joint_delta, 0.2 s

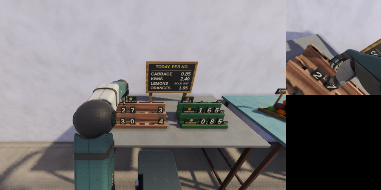R joints 90 18 88 31 0, 76 -627 187, 0 -10 -99, 0 -99 10, 32, tips 15 23 125, 24 70 125, 6 70 125. Torso joints 491. Base. Head -90 28. Camera -59 82 630, 0 -88 -47, -100 0 0

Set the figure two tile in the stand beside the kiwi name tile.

R501500500500500501t500499499i500500500m500500500 B521500500
